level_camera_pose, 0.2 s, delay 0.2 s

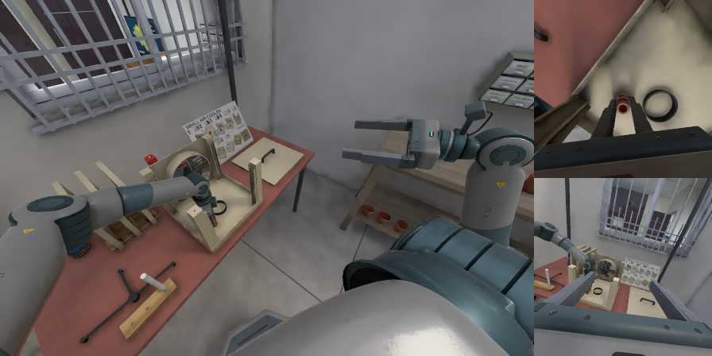R 233 268 408, -84 23 50, 49 -9 87, 128. L -253 738 431, 0 100 1, -22 0 97, 31. Base. Camera 774, 0 72 69, 100 0 0
R558567352416523550549491587128 L437684358500600501478500597031 B500500500

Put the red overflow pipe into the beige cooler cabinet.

L437685358500600500494500600021
